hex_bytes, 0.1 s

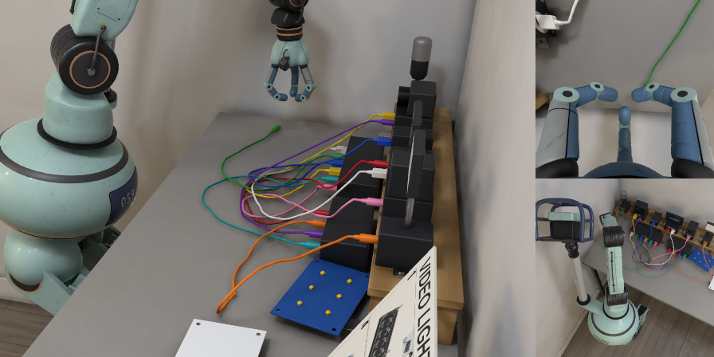R 76 547 1512, 8 100 1, -75 6 66, 23, tips 0 -19 133, 16 10 132, -17 10 132. Base. Camera 652, 1 45 89, 100 -3 0

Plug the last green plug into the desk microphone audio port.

8088D98267D38326D4D62800800800800800800800800800800800800
